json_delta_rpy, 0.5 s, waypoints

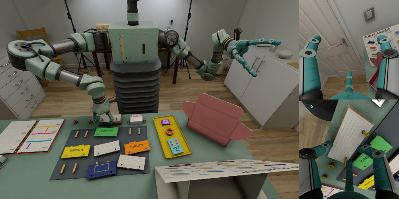R 363 -196 30, 0 0 -100, 100 -6 0, 58, tips 0 -53 147, 24 15 147, -24 15 147. L 438 488 394, 98 17 -7, 17 -98 7, 142, tips 0 82 147, 71 -41 147, -71 -41 147. Base. Camera 914 -15 627, -76 10 -64, 12 99 1

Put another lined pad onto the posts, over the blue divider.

{"right": {"position": {"x": 0.3, "y": -0.2, "z": -0.4}, "rotation": {"roll": 0.1, "pitch": 0.0, "yaw": 0.0}, "grip": 0.57, "thumb": {"thumb_x": 0.0, "thumb_y": -12.6, "thumb_z": -1.0}, "index": {"index_x": 10.5, "index_y": 6.0, "index_z": -0.9}, "middle": {"middle_x": -11.9, "middle_y": 5.5, "middle_z": -0.1}}, "left": {"position": {"x": 0.2, "y": -0.2, "z": 0.0}}, "base": {"forward": 0.0, "left": 0.1, "turn_left": 0.0}}
